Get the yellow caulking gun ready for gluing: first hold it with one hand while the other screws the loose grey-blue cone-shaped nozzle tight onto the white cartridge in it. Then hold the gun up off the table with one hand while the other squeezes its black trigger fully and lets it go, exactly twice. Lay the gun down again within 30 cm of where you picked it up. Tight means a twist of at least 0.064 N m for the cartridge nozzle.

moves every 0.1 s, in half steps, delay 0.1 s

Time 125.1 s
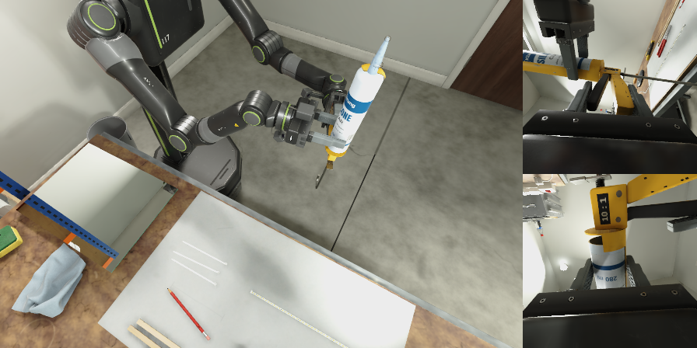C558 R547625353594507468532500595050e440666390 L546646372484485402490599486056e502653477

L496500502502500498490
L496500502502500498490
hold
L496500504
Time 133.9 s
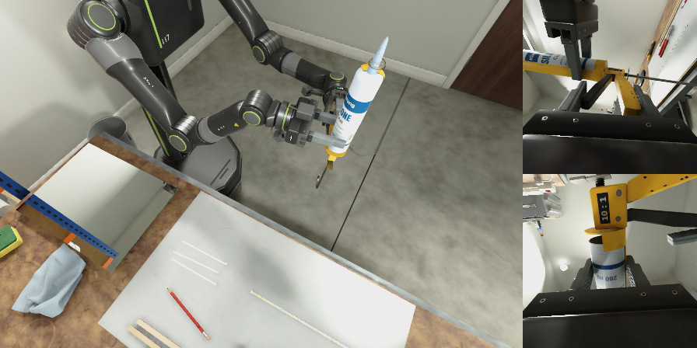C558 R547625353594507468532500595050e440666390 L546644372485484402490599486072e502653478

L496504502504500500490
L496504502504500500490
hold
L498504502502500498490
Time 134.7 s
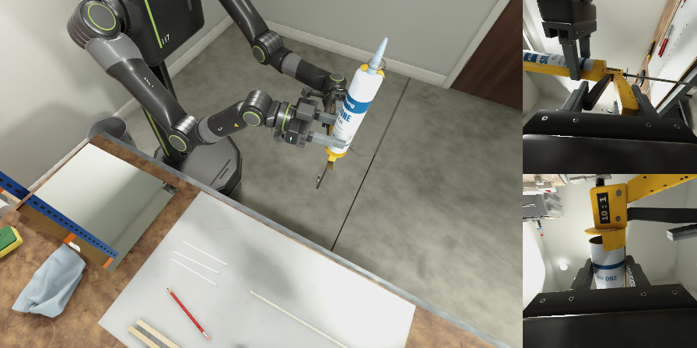C558 R547626353594507468532500595050e440666390 L546645372485485402490599486067e502653478

hold
hold
L498502502
hold
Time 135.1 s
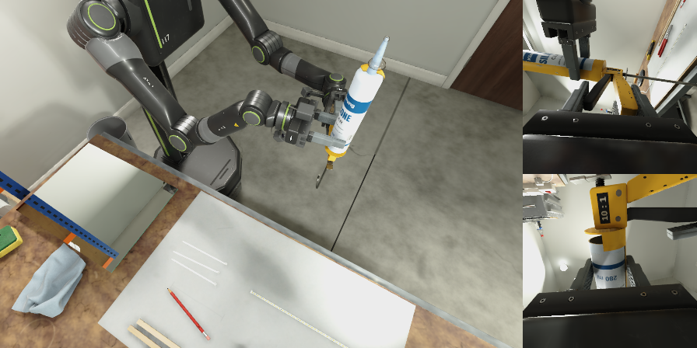C558 R547625353594507468532500595050e440666390 L546645372485485402490599486066e501653478

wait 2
L496504504
hold
L496504502502500500490
hold
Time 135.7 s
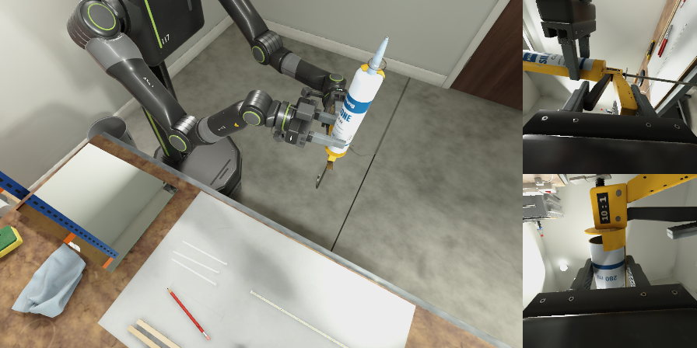C558 R547626353594507468532500595050e440666390 L546645372485485402490599486065e501653477

hold
L498504504
hold
L498504504504500498490
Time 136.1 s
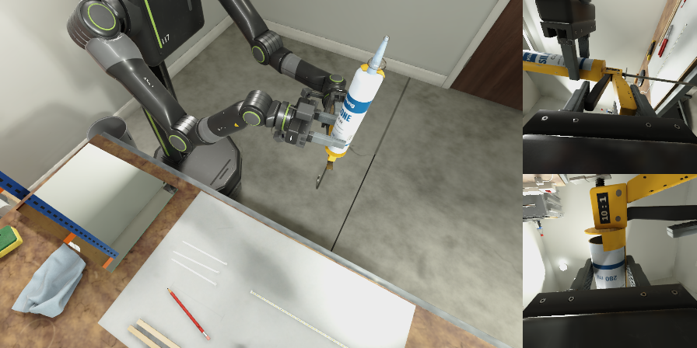C558 R547625353594507468532500595050e440666390 L546646372485484402490598486063e501653477

L496504504504500498490
L496502504504502500490
L496502502504502500490
L498502502504500500490
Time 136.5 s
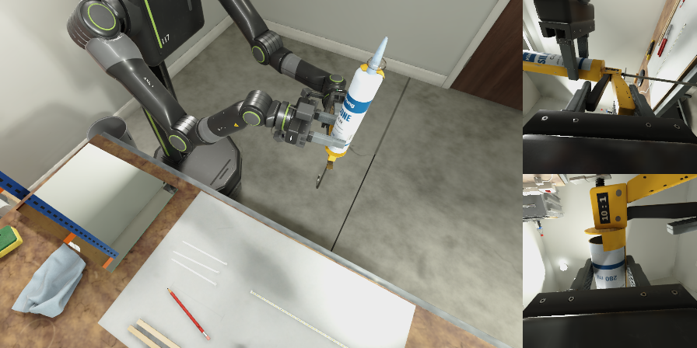C558 R547625353594507468533500595050e440666390 L546646372484485402490599486060e502653477

L498504504504500500490
L496502504502500500490
L496502504502500500490
L496502504504500500490
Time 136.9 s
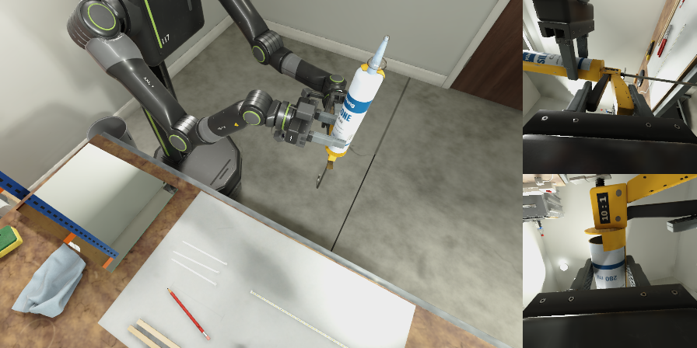C558 R547625353594507468532500595050e440666390 L546646372484484402491599486057e502653477

hold
hold
hold
L498502502
hold
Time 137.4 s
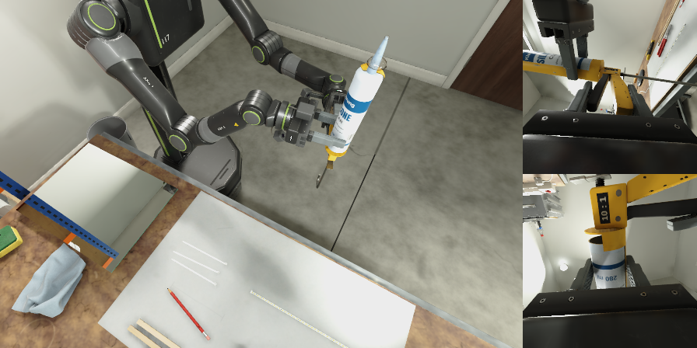C558 R547625353594507468532500595050e440666390 L546646372485485402491599486055e502653477

hold
L496502504
hold
L496502504504502500490
hold
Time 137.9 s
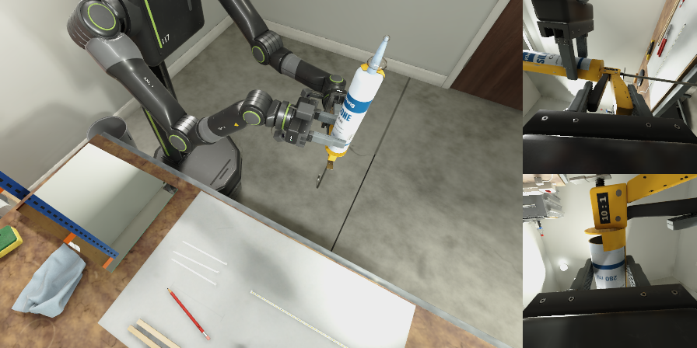C558 R547625353594507468532500595050e440666390 L546646372485485402491599486055e501653478

hold
L498502502502500500500
L496500502502500500490
L496502504504500500490
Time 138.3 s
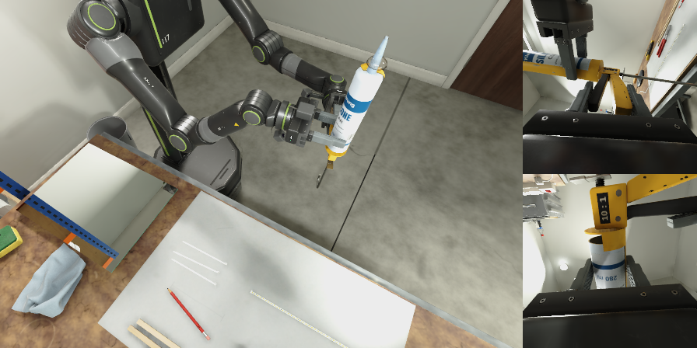C558 R547625353594506468532500595050e440666390 L546646372484485402491599486051e502653477

L496500504504500500490
L496500504502500500490
L496500502502500500490
L496500502502502500490
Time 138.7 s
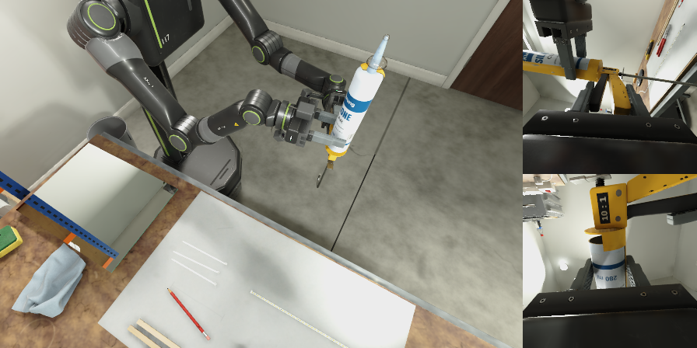C558 R547625354595506468532499595050e440666390 L546647372485485402491599486049e501653477

L498498502502502500490
L498498504
hold
hold
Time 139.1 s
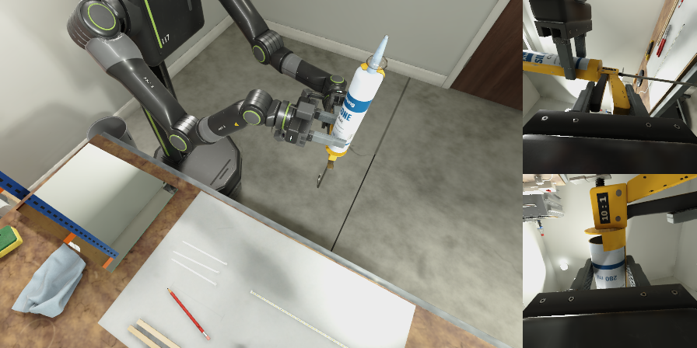C558 R547625353594506468533499595050e440666390 L546647372484485402491599486047e502652477

hold
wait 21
L496498504502500500490
hold
hold
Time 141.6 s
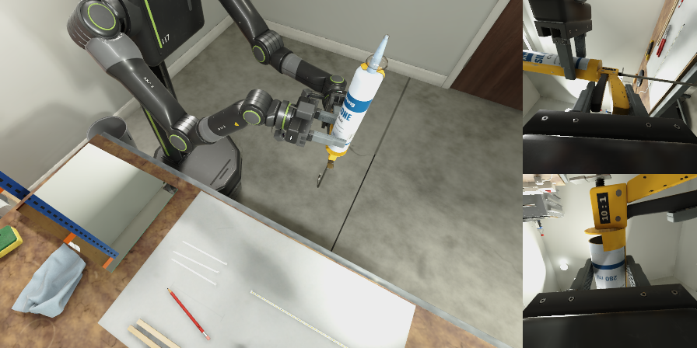C558 R547625354594506468532499595050e440666390 L546647372484485402491599486046e502653477

L496498502
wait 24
L496498504502500500511
hold
hold
hold
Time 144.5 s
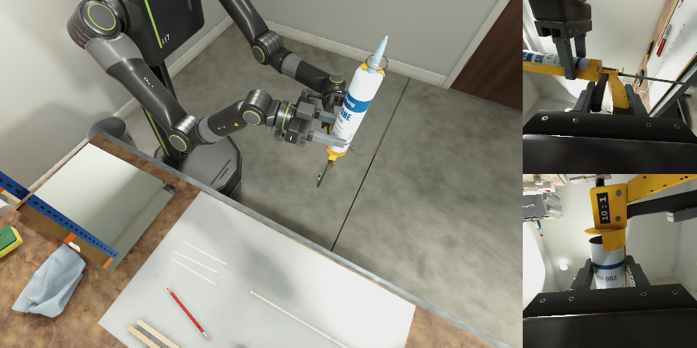C558 R547625354595506468532499595050e440666390 L546647372485485402491599486046e502653477

hold
L498500504
L498498506502500500511
L498492506
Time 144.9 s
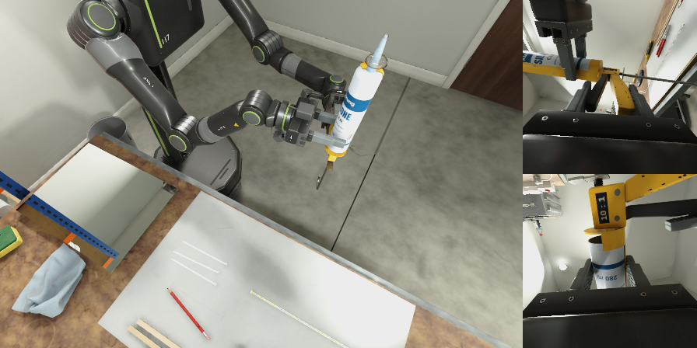C558 R547625354595506468532500595050e440666390 L546647372484486402491599487059e502652477

L499490508500500500511
L499486508
L499486510500500502511
L499486510
